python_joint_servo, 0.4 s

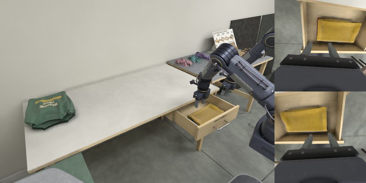R joints -36 61 -43 99 42 32 -26, 505 -124 885, 11 9 -99, 0 -100 -9, 53. L joints 5 53 15 93 -44 40 37, 525 123 893, 8 -11 -99, -2 -99 10, 54. Torso joints 593. Base. Camera -92 1018 1589, 74 -46 -50, -54 -84 -3
right.servo_j([-0.621, 1.057, -0.750, 1.727, 0.732, 0.556, -0.446])
right.gripper.move(0.053)
left.servo_j([0.087, 0.924, 0.263, 1.619, -0.762, 0.694, 0.653])
left.gripper.move(0.054)
torso.move(0.593)
base.move(0.000, 0.000, 0.000)

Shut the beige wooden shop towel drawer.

right.servo_j([-0.705, 1.006, -0.620, 1.957, 0.830, 0.240, -0.473])
right.gripper.move(0.026)
left.servo_j([0.133, 0.821, 0.240, 1.738, -0.783, 0.635, 0.645])
